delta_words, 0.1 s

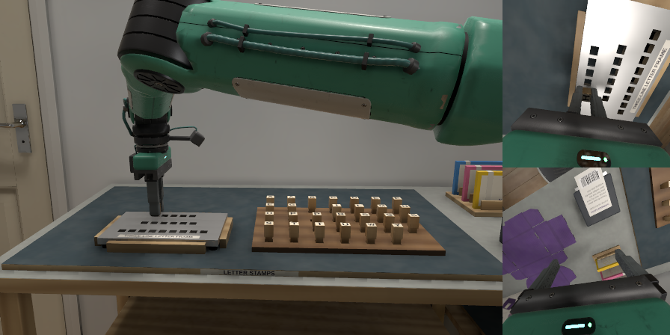R 619 74 780, 0 100 0, -95 0 30, 110. L -199 268 826, 1 100 1, -6 1 -100, 16. Base. Camera 320, 0 22 98, 100 1 0

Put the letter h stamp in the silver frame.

R right 0 tipaway 0 L right 0 tipaway 0 open 13 B500500500
